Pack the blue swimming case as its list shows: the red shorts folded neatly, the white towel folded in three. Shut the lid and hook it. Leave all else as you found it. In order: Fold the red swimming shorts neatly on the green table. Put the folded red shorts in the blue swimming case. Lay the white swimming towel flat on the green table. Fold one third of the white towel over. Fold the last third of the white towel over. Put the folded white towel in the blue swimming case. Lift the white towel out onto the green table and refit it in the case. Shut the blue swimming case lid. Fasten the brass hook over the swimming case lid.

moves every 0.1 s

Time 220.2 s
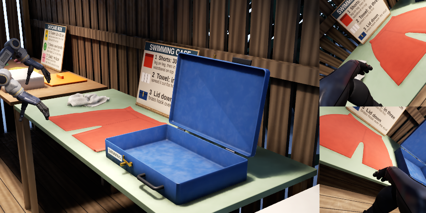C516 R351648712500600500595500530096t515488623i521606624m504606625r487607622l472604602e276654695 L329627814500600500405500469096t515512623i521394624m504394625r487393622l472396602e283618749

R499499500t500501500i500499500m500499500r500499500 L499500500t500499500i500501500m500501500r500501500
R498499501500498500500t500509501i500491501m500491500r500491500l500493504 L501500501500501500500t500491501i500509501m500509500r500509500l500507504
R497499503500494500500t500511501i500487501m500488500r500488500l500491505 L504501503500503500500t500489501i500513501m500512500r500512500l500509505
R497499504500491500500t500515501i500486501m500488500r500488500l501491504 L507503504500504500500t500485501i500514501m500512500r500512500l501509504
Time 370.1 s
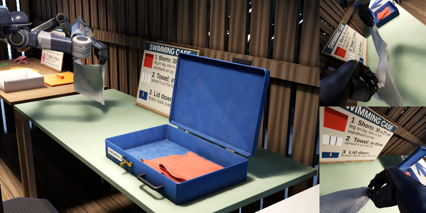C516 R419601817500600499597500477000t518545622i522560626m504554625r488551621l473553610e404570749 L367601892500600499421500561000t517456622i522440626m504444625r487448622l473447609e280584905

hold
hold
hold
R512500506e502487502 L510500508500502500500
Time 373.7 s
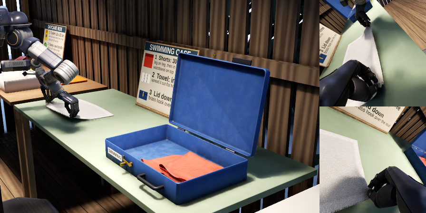C516 R379669786500600500599500488000t518545622i522560626m504554625r488551621l473553610e389597725 L324669866500600500425500566000t518456622i522440626m504444625r487448622l473447609e235619861

R484508489 L484509489e480484508
R485506490500499500500 L485507490e482483509
R487505491500498500500 L486505491e485484510
R492503494 L491502495e492491506
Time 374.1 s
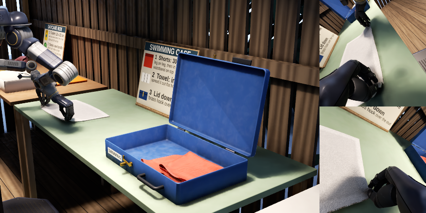C516 R373671782500600500600500490000t518545622i522560626m504554625r488551621l473553610e388598724 L318672862500600500425500566000t518456622i522440626m504444625r487448622l473447609e227612865

hold
hold
R500500500
hold
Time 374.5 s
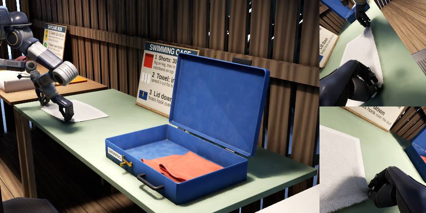C516 R373671782500600500600500490000t518545622i522560626m504554625r488551621l473553610e388598724 L318672861500600500425500566000t518456622i522440626m504444625r487448622l473447609e226611865

hold
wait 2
R499503499 L498503499e500497504
R498506498 L497507499e499495507
R498506498 L497507500e499494508
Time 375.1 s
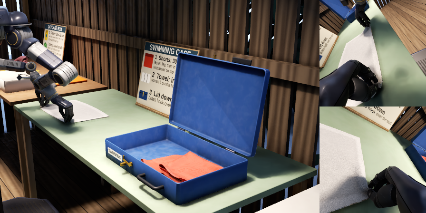C516 R373673782500600500600500490000t518545622i522560626m504554625r488551621l473553610e388598724 L318673861500600500425500566000t518456622i522440626m504444625r487448622l473447609e226610867

R498504499t500519491 L498504500e500494508
Rt499508496i498490496m500500499r499506501l498506501 L498503501t499491495i498510496m501500499r500494501l499494501e500494508
Rt497488501i499505499m500513500r499518501l497516501 L497503501t498511501i499495499m500488501r500488500l498488501e500495508
R500500500t497474502i499515499m500516500r500522500l500524500 L498502500t497525503i499485500m500482501r500478500l500482501e500494508
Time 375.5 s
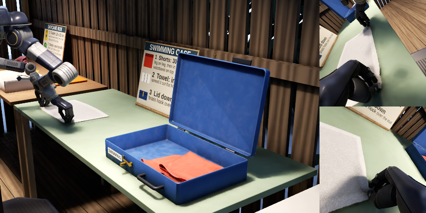C516 R372674782500600500600500490005t517541622i521561625m504561625r487561622l470563611e388599725 L317675862500600500425500566006t516460622i521439625m504438625r487441622l471439610e225608870

R501500499t497471503i500517500m500520501r501516499 L498500500t498528503i500483500m500481501r501481499l501482499e500493509
Rr501510499 Lt499520501m500489500r501487500l501487499e500493509
Rt500492500i500505500r500506500l501505499 L498500501t500508500i500496500r500494500l501492499
R500499499t500499500m500502500l500502499 Lt500501500e501493508
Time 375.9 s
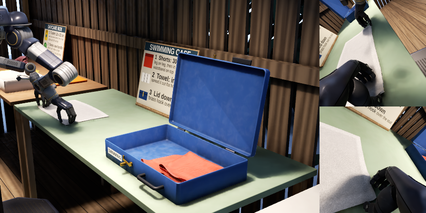C516 R373674782500600500600500490045t515517624i521577625m504577626r488576622l472578610e388599724 L316675862500600500425500566045t515484624i521423626m504424625r488424622l472422609e225605873

R501500499i500499500 L498499502e501491511
R504500498e497500494 L495499503e499491509
R506500496e496499490 L493500505e497490508
R508499494e496497488 L491500508e497486511
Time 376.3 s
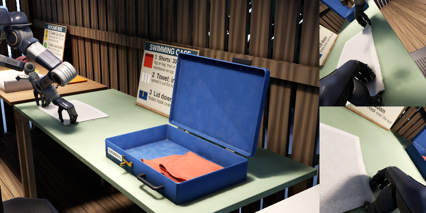C516 R375674781500600500600500490044t515517624i521576625m504577626r488577622l472579609e387598722 L315675864500600500425500566044t515483624i521424626m504423625r487423622l473421609e224600877

R510499493e496496487 L490500510e497483511
R509499495e498495490 L491499509e498486510
R507500496 L494499507e499490507
R503499498500499500500 L497498505e500494504
